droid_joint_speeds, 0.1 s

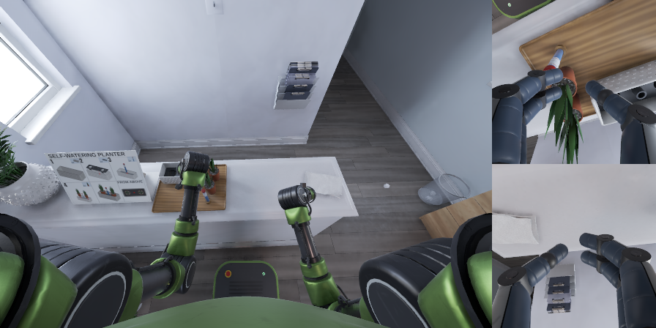R joints -14 -17 126 -46 -91 -73, 446 -227 170, 50 0 -87, 0 100 0, 13, tips 0 -16 145, 12 15 146, -12 15 146. L joints -8 1 116 -38 -100 -121, 478 235 185, 1 -1 -100, 44 90 0, 26, tips 0 22 145, 12 -21 146, -12 -21 146. Torso joints 816. Base. Head 0 56. Camera 103 0 910, 56 0 -83, 0 -100 0

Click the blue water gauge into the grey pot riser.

[0.00, 0.01, -0.01, 0.00, 0.00, 0.00, 0.89, 0.000, 0.000, 0.000, 0.000, 0.000, 0.000, 0.000, 0.000, 0.000, -0.18, 0.00, -0.02, -0.07, -0.07, 0.08, 0.79, 0.000, 0.000, 0.000, 0.000, 0.000, 0.000, 0.000, 0.000, 0.000, 0.000, 0.000, 0.000, 0.00, 0.00, 0.00]
